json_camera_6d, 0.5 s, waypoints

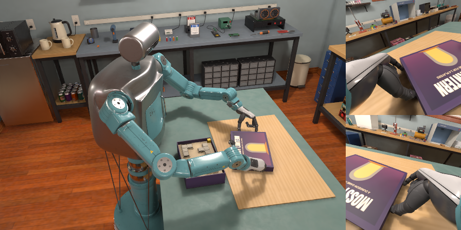R 368 247 1264, 12 45 89, 99 2 -14, 47, tips 15 4 124, 15 90 125, 7 43 74. L 406 88 1496, -1 100 7, -99 -2 14, 47, tips 15 -5 125, 15 -89 126, 7 -43 74. Base. Camera 958, -6 -83 -56
{"right": {"position": [0.368, 0.247, 1.264], "rotation": [0.086, -0.895, 0.438, 0.989, 0.025, -0.145], "gripper": 0.047, "thumb": [0.015, 0.004, 0.124], "index": [0.015, 0.090, 0.125], "middle": [0.007, 0.043, 0.074]}, "left": {"position": [0.406, 0.088, 1.496], "rotation": [-0.145, 0.071, -0.987, -0.989, -0.024, 0.143], "gripper": 0.047, "thumb": [0.015, -0.005, 0.125], "index": [0.015, -0.089, 0.126], "middle": [0.007, -0.043, 0.074]}, "base": [0.000, 0.000, 0.000]}

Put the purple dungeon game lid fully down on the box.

{"right": {"position": [0.369, 0.243, 1.268], "rotation": [0.085, -0.895, 0.437, 0.989, 0.024, -0.144], "gripper": 0.047, "thumb": [0.015, 0.004, 0.124], "index": [0.015, 0.089, 0.125], "middle": [0.007, 0.043, 0.074]}, "left": {"position": [0.405, 0.092, 1.492], "rotation": [-0.145, 0.071, -0.987, -0.989, -0.024, 0.144], "gripper": 0.048, "thumb": [0.016, -0.004, 0.125], "index": [0.015, -0.090, 0.126], "middle": [0.007, -0.043, 0.074]}, "base": [0.000, 0.000, 0.000]}
